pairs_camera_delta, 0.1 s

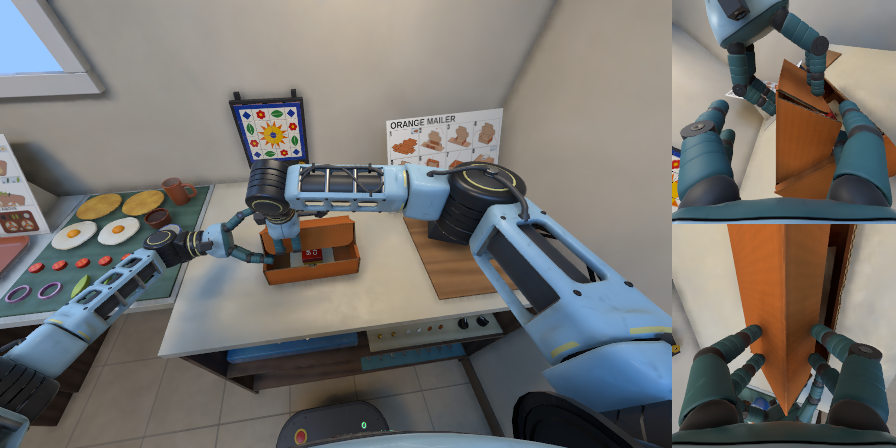R -114 24 568, -5 36 93, 14 92 -36, 50, tips 19 -30 131, 19 36 131, -19 36 131, -19 -30 131. L -177 24 573, 97 -15 17, 13 98 11, 112, tips 19 66 131, 19 -66 131, -19 -66 131, -19 66 131. Base. Head -8 48. Camera 585, 0 -67 -74

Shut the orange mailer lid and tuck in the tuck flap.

R: position x=+1 y=+2 z=-9 rotation rx=+2.3 ry=-0.3 rz=+0.3 grip=-4 index index_x=+0 index_y=-3 index_z=+0 middle middle_x=+0 middle_y=-3 middle_z=+1 | L: position x=-1 y=-5 z=-2 rotation rx=+0.0 ry=+0.0 rz=+0.1 index index_x=+0 index_y=+0 index_z=+0 middle middle_x=+0 middle_y=+0 middle_z=+0 ring ring_x=+0 ring_y=+13 ring_z=-7 | base forward=+0 left=+0 turn_left=+0.0
